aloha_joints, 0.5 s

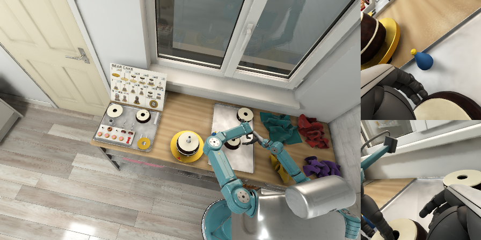R joints 47 5 -47 80 48 -41 49, 552 130 70, -16 82 -54, 98 18 -1, 43, tips 15 7 124, 15 87 126, 6 44 74. L joints 88 33 -92 86 71 -100 154, 534 232 33, 5 -26 -96, 17 -95 27, 47, tips 15 -15 125, 24 -77 125, 6 -77 125. Torso joints 259. Base. Camera -78 551 1263, 49 3 -87, 19 -98 7
[1.528, 0.585, -1.612, 1.494, 1.238, -1.739, 2.680, 0.49, 0.015, -0.015, 0.125, 0.024, -0.077, 0.125, 0.006, -0.077, 0.125, 0.820, 0.088, -0.820, 1.392, 0.841, -0.710, 0.863, 0.45, 0.015, 0.007, 0.124, 0.015, 0.087, 0.126, 0.006, 0.044, 0.074, 0.259, 0.000, 0.000, 0.000]

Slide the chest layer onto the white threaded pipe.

[1.515, 0.627, -1.589, 1.523, 1.248, -1.696, 2.666, 0.33, 0.016, -0.028, 0.123, 0.024, -0.073, 0.125, 0.006, -0.074, 0.125, 0.814, 0.086, -0.817, 1.399, 0.821, -0.711, 0.879, 0.45, 0.015, 0.007, 0.124, 0.015, 0.087, 0.126, 0.006, 0.044, 0.075, 0.259, 0.000, 0.000, 0.000]
